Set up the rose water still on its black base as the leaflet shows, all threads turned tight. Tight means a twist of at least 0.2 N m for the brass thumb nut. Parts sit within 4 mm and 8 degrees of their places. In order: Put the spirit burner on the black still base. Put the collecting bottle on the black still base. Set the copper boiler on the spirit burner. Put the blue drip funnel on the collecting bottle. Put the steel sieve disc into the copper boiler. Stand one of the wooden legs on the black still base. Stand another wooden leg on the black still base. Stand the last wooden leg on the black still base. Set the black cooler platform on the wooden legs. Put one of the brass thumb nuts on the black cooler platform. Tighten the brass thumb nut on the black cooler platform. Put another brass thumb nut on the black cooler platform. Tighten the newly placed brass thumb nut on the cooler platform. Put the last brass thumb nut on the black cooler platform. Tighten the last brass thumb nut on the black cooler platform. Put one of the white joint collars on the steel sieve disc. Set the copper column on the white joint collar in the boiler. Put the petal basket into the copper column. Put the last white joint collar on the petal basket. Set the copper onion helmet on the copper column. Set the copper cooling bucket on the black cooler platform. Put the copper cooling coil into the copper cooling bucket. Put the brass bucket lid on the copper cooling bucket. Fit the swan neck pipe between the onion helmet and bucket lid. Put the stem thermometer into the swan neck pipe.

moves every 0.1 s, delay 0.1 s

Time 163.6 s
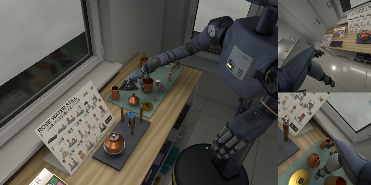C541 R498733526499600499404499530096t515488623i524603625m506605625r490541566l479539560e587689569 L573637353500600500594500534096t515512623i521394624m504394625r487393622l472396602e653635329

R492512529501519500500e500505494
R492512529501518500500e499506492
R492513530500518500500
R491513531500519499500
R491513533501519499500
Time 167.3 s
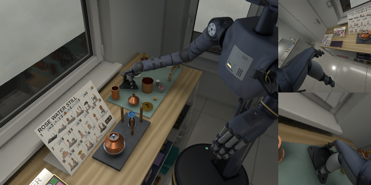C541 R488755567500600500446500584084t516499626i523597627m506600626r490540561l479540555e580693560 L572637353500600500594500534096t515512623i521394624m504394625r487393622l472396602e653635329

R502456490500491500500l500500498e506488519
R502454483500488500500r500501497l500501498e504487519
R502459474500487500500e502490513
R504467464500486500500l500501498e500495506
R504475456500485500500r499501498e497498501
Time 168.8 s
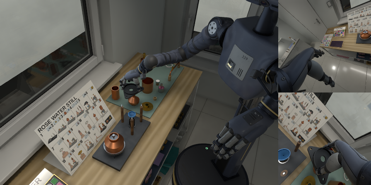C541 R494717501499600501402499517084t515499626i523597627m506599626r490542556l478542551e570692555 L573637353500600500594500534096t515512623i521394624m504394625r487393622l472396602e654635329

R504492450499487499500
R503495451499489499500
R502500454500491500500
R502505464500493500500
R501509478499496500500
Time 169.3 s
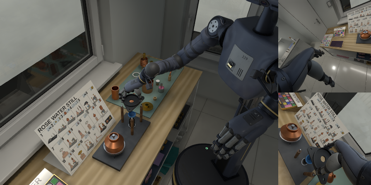C541 R495716476500600501400500498084t515499626i523597627m506599626r490543556l478542551e563695540 L573637352500600500594500534096t515512623i521394624m504394625r487393622l472396602e654635329

R501509491499498500500
hold
hold
R500500500
hold
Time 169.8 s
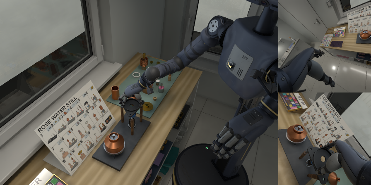C541 R496718473500600500400500496084t515499626i523597627m506599626r490543556l478542551e563695538 L573637353500600500594500534096t515512623i521394624m504394625r487393622l472396602e654635329

R500500499500499501500
R500499500499497501500
R501499500497495500500
R501499499496493500500
R501499498497493501500
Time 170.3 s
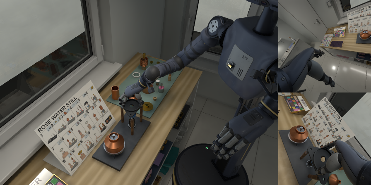C541 R496718472500600496401499489084t515499626i523597627m506599626r490543556l478542551e564695541 L573637353500600500594500534096t515512623i521394624m504394625r487393622l472396602e654635329

R501499498498495501500
R501499499498497500500
hold
hold
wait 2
R500501500
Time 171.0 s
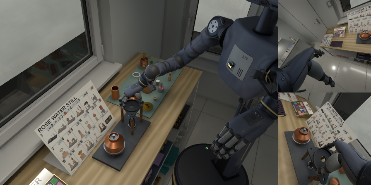C541 R496718472499600494401498483084t515499626i523597627m506599626r490543556l478542551e565695543 L573637353500600500594500534096t515512623i521394624m504394625r487393622l472396602e654635329

R501503499
R501505499
R500505500
R500505500
R500504500
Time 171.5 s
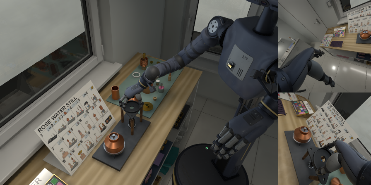C541 R496721472499600494401498483084t515499626i523597627m506599626r490543556l478542551e566695543 L573637353500600500594500534096t515512623i521394624m504394625r487393622l472396602e654635329

R500503500
R500503500
R500503500
R500503500
R501504500
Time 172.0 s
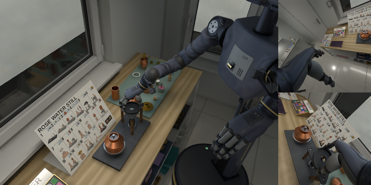C541 R496722472499600494401498483084t515499626i523597627m506599626r490543556l478542551e566696543 L573637353500600500594500534096t515512623i521394624m504394625r487393622l472396602e654635329

R501505500e499499503
R500505500
R500504501
R500504500
R500505500
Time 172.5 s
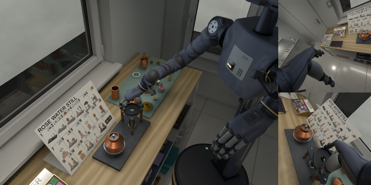C541 R496725472499600494401498483084t515499626i523597627m506599626r490543556l478542551e567696543 L573637353500600500594500534096t515512623i521394624m504394625r487393622l472396602e653635329

R500504500
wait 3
R500503501
R500504500
R501506501
R501507501
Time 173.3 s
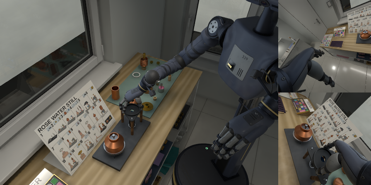C541 R496726471499600494401498483084t515498625i523596627m506598626r490543556l478542551e567696543 L573637353500600500594500534096t515512623i521394624m504394625r487393622l472396602e653635329

R500500500
hold
hold
hold
hold
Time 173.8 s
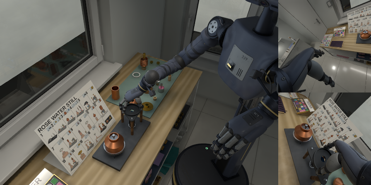C541 R496726471499600494401498483084t515498625i523596627m506598626r490543556l478542551e567696543 L573637353500600500594500534096t515512623i521394624m504394625r487393622l472396602e653635329

hold
Rt500514501i500495501m500491500
R500500501500499500500t500502500i500499500m500499500
Rt500499500i500501500m500501500
Rt500498500i500502499m500503500
Rm500503500
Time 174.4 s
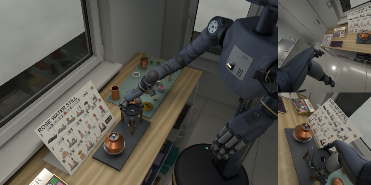C541 R496726472499600494402498483087t515495625i523597627m506599626r490543556l478542551e567696544 L573637353500600500594500534096t515512623i521394624m504394625r487393622l472396602e653635329

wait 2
Rt499501500i500503499
Rt499502500
hold
R500498500i501504499
R500492500
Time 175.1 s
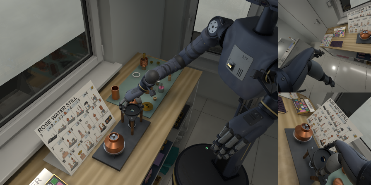C541 R496726472499600494402498483089t515495625i523597627m506601626r490543556l478542551e567696543 L573637353500600500594500534096t515512623i521394624m504394625r487393622l472396602e653635329

R500489500
R500492500t500499500m500502500r500499501l500499501
R500496500t501496500r500499504
Rt501496499i500504499m500502499l500499503
Rt501496499r500499507l501498506
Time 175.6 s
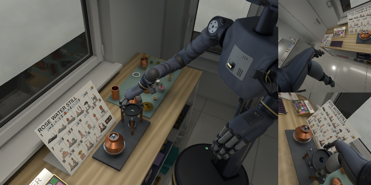C541 R496722471499600494402498483094t515493624i524599626m506603626r490542559l478541553e566695543 L573637353500600500594500534096t515512623i521394624m504394625r487393622l472396602e653635329

Ri500504499l501499504
Rm500501500r500499504l500500503
R500497501t500509501i500495500m500493500r500500502l501499503
R500489501t500515501i500490500m500487500
R500479505i500490499m500488500r500500501
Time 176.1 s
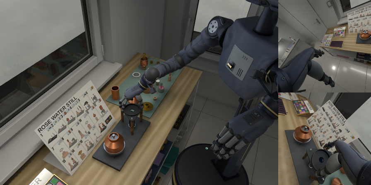C541 R496720472499600494402498483082t515499625i524596626m506596625r490540566l479539559e565695543 L573637353500600500594500534096t515512623i521394624m504394625r487393622l472396602e653635329

R501470515t500510499i500490499m500488500
R501467525t499511499i500488500m500488500
R501471536t499513500i500487500m500488500
R502479545t500512500i500487500m500488500
R503486549t500502500i500499500m500499500
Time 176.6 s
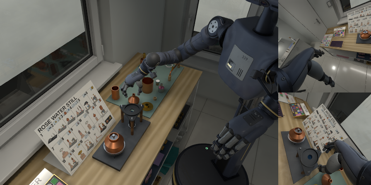C541 R497705488499600494402498483044t515518624i524577625m506577625r490540566l479539560e565688556 L573637353500600501594500534096t515512623i521394624m504394625r487393622l472396602e653635329

R503492550501500500500t501515497i499493499m500493498r500500498l500501498
R504497551t500502500i500496500m500496500r500499500l500501500
R505502551t500498500i500499500m500499500r500500501
R505506550t501512498i500493499m500493499r500500499l500500499
R506510549501500499500t500499501i500499501m500499501r500501500l500499500
